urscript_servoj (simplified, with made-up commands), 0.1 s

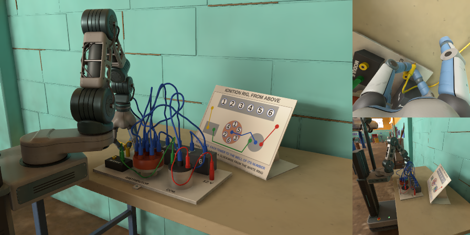R joints 41 -69 13 137 -3 29 39, 422 33 37, 0 5 -100, 99 -17 0, 7, tips 0 -12 156, 98 0 156, 0 14 157, -98 0 156. Torso joints 581. Base. Camera -455 -994 529, 73 62 -27, 64 -77 -2
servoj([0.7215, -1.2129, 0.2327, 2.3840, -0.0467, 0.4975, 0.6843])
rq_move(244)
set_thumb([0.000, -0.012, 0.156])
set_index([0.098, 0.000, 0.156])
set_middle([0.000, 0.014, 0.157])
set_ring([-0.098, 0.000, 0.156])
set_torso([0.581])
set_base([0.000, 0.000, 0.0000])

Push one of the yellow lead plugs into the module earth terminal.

servoj([0.6049, -1.2493, 0.1735, 2.3475, 0.0935, 0.7024, 0.7567])
rq_move(255)
set_thumb([0.000, -0.002, 0.152])
set_index([0.097, 0.000, 0.155])
set_middle([0.000, -0.001, 0.149])
set_base([0.000, 0.000, 0.0001])
